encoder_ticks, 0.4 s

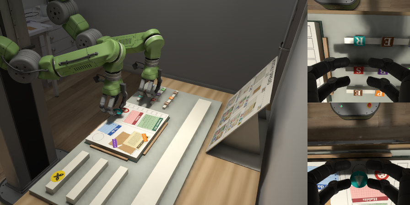R joints -33 -1 38 69 128 136 71, 442 35 55, 0 -1 -100, -1 100 -1, 23, tips 19 -20 131, 18 19 130, -18 22 131, -18 -22 131. L joints 4 0 36 71 129 136 35, 510 229 53, 0 0 -100, -1 100 0, 28, tips 19 21 131, 18 -22 131, -18 -22 130, -18 22 131. Torso joints 749. Base. Camera 946 -702 657, -35 77 -53, 90 43 5
1671,2036,2485,2835,3506,3597,2860,23,19,-20,131,18,19,130,-18,22,131,-18,-22,131,2095,2046,2457,2858,3515,3599,2446,28,19,21,131,18,-22,131,-18,-22,130,-18,22,131,749,0,0,2048

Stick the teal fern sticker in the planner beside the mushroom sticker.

1671,2042,2471,2836,3523,3580,2874,23,19,-20,131,18,19,131,-18,10,125,-18,-11,126,2095,2046,2457,2858,3515,3599,2445,28,19,21,131,18,-22,131,-18,-23,131,-18,22,131,749,0,0,2048
